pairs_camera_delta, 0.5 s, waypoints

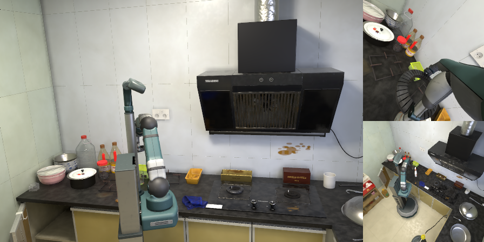R -309 189 2204, 5 97 24, -27 -22 94, 96, tips 16 -19 120, 21 107 124, 4 108 124. Base. Camera 1041, -5 -97 -23

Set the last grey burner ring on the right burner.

position x=+56 y=-3 z=-32 rotation rx=-0.2 ry=+3.9 rz=+1.0 grip=-29 thumb thumb_x=-2 thumb_y=+27 thumb_z=+4 index index_x=-1 index_y=-20 index_z=+4 middle middle_x=+1 middle_y=-12 middle_z=+1 | base forward=+0 left=+0 turn_left=+0.0
